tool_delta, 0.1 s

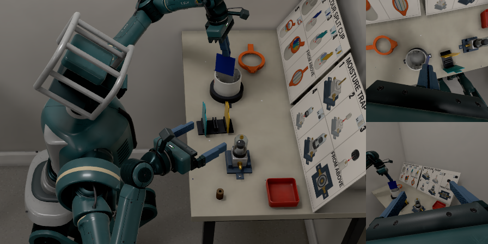R 68 1055 891, 77 12 63, 64 -20 -74, 110. L 156 1205 1381, 26 96 -12, -40 -1 -92, 2. Base. Camera 2274, 1 75 67, 100 -1 0

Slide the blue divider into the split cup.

R500500500 L496479499505500482498 B500500500
